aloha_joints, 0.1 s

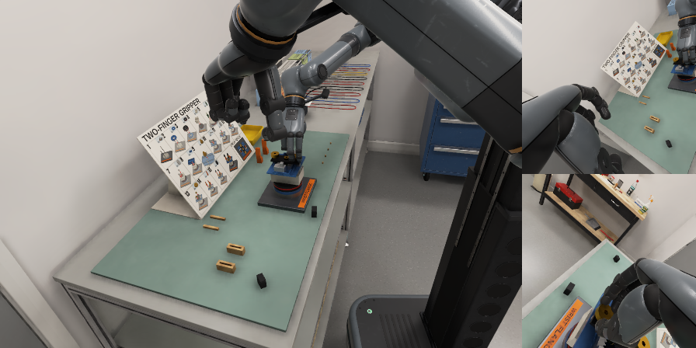R joints 19 68 -44 128 80 -47 -31, 420 -129 160, 0 7 -100, 20 98 7, 17, tips 16 28 124, 25 63 125, 6 61 124, -13 40 63. L joints 13 75 17 122 99 -87 -7, 482 316 463, 0 0 -100, -70 71 0, 32, tips 17 -13 109, 27 -79 110, 6 -44 75, -13 -40 67. Torso joints 837. Base. Camera 425 713 660, 11 -83 -55, -99 -7 -9
[0.234, 1.301, 0.304, 2.130, 1.728, -1.514, -0.131, 0.33, 0.017, -0.013, 0.109, 0.027, -0.079, 0.110, 0.006, -0.044, 0.075, -0.013, -0.040, 0.067, 0.329, 1.193, -0.772, 2.226, 1.394, -0.823, -0.547, 0.18, 0.016, 0.028, 0.124, 0.025, 0.063, 0.125, 0.006, 0.061, 0.124, -0.013, 0.040, 0.063, 0.837, 0.000, 0.000, 0.000]

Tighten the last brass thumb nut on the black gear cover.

[0.235, 1.302, 0.304, 2.131, 1.728, -1.514, -0.130, 0.33, 0.017, -0.013, 0.109, 0.027, -0.079, 0.110, 0.006, -0.044, 0.075, -0.013, -0.040, 0.067, 0.239, 1.201, -0.764, 2.287, 1.140, -0.748, -0.244, 0.02, 0.018, 0.047, 0.118, 0.024, 0.053, 0.122, 0.006, 0.053, 0.121, -0.013, 0.040, 0.061, 0.837, 0.000, 0.000, 0.000]
